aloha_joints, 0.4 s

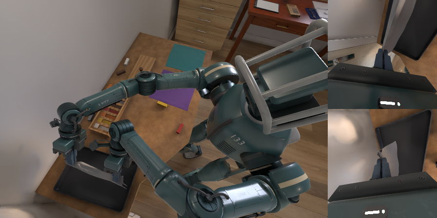R joints 91 11 -74 35 -82 70 -126, 705 -63 169, 33 51 -79, -43 -67 -61, 3. L joints 114 -3 -112 69 -91 100 -148, 549 44 175, 33 52 -79, -43 -66 -61, 2. Torso joints 294. Base. Camera 423 137 808, -17 -45 -88, -96 28 5
[1.985, -0.049, -1.954, 1.203, -1.589, 1.738, -2.590, 0.02, 1.596, 0.191, -1.286, 0.617, -1.427, 1.215, -2.192, 0.02, 0.294, 0.000, 0.000, 0.000]

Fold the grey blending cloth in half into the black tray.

[1.985, -0.052, -1.954, 1.202, -1.589, 1.740, -2.589, 0.00, 1.595, 0.194, -1.285, 0.620, -1.427, 1.214, -2.192, 0.00, 0.294, 0.035, 0.056, -0.017]
